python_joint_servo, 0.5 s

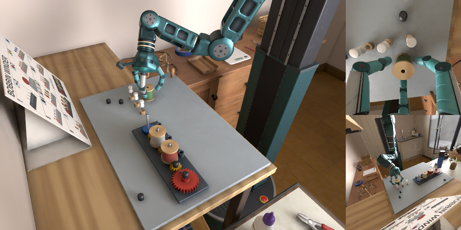R joints 35 15 98 41 -104 110, 435 -163 975, 0 0 -100, -65 -76 0, 61, tips 0 -39 152, 34 20 153, -34 19 152. Torso joints 820. Base. Camera 761 565 1537, -39 -64 -66, -86 51 1
arm.servo_j([0.608, 0.266, 1.716, 0.716, -1.821, 1.915])
arm.gripper.move(0.061)
arm.move_thumb(0.000, -0.039, 0.152)
arm.move_index(0.034, 0.020, 0.153)
arm.move_middle(-0.034, 0.019, 0.152)
torso.move(0.820)
base.move(0.000, 0.000, 0.000)

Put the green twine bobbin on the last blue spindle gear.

arm.servo_j([0.607, 0.265, 1.717, 0.716, -1.818, 1.914])
arm.gripper.move(0.047)
arm.move_thumb(0.000, -0.033, 0.152)
arm.move_index(0.029, 0.017, 0.153)
arm.move_middle(-0.029, 0.017, 0.152)
